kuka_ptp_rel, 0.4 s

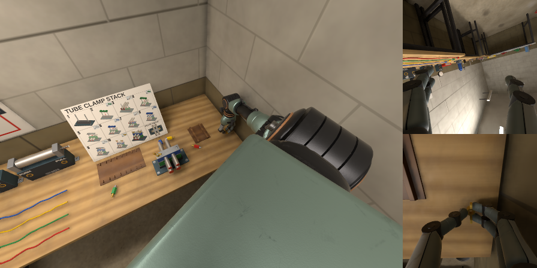R joints 10 41 52 42 -71 83, 399 -590 31, 0 -1 -100, -31 -95 1, 5, tips 0 -12 144, 12 11 146, -12 10 146. L joints -42 21 104 -74 -51 5, 303 501 134, 63 72 -29, -65 69 30, 126, tips 0 75 145, 12 -74 147, -12 -74 147. Torso joints 932. Base. Head -47 54. Camera 102 -55 824, 40 -43 -81, -73 -68 0

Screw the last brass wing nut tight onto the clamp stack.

R: PTP_REL {A1 -13.49, A2 -0.16, A3 27.70, A4 -8.95, A5 3.44, A6 8.11}
R: GRIP(0.0)
R: SET_thumb({thumb_x 0.0, thumb_y 2.7, thumb_z -1.4})
R: SET_index({index_x 0.0, index_y -3.7, index_z -1.1})
R: SET_middle({middle_x 0.0, middle_y -1.2, middle_z -0.8})
L: PTP_REL {A1 0.10, A2 0.05, A3 -0.07, A4 0.12, A5 0.03, A6 -0.07}
